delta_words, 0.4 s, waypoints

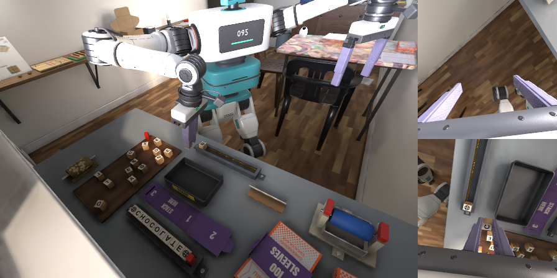R -100 429 486, -17 98 8, -48 -1 -88, 23. L 460 298 619, 0 100 0, -92 0 -39, 128. Camera 526, -5 66 75, 100 8 0

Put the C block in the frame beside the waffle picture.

R right 62 down 24 away 32 tipaway 1 cw 8 tipright 1 close 7 L left 1 tipaway 0
